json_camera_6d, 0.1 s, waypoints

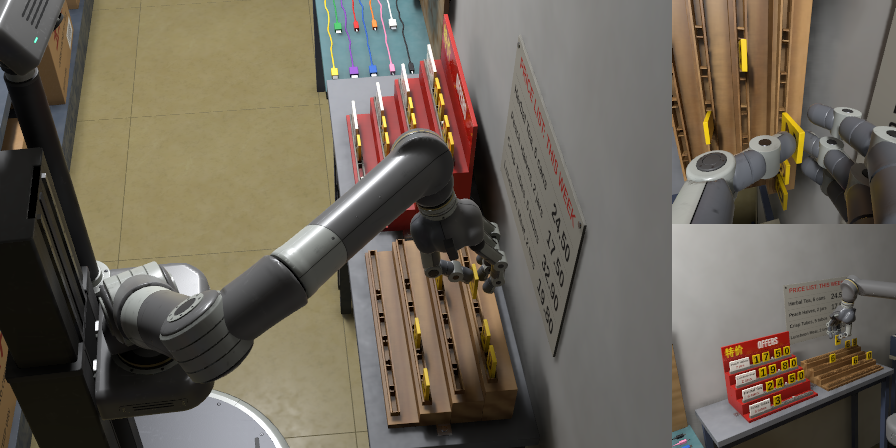R 214 82 1642, 33 62 71, 94 -28 -19, 1, tips 0 -1 170, 30 31 178, 0 24 180, -30 30 178. Camera 1448, -2 -68 -73
{"arm": {"position": [0.214, 0.082, 1.642], "rotation": [-0.082, -0.730, 0.678, 0.941, -0.281, -0.188], "gripper": 0.001, "thumb": [0.000, -0.001, 0.170], "index": [0.030, 0.031, 0.178], "middle": [0.000, 0.024, 0.180], "ring": [-0.030, 0.030, 0.178]}}

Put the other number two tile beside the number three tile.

{"arm": {"position": [0.204, 0.061, 1.652], "rotation": [-0.082, -0.730, 0.679, 0.940, -0.282, -0.190], "gripper": 0.001, "thumb": [0.000, 0.000, 0.170], "index": [0.030, 0.031, 0.178], "middle": [0.000, 0.021, 0.179], "ring": [-0.030, 0.030, 0.178]}}
